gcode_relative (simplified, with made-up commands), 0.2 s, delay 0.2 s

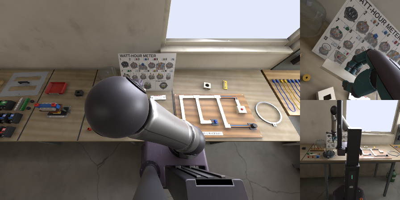R 411 252 1014, 4 0 -100, 100 1 4, 18, tips 15 30 124, 24 63 125, 6 63 125, -10 43 56, -22 42 51. Base. Head 0 63. Camera 4 155 1659, 45 0 -89, 0 -100 0

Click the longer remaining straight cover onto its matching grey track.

G91 G1 X16.3 Y-54.9 Z0.6 A0.0 B0.0 C0.0 S3.7
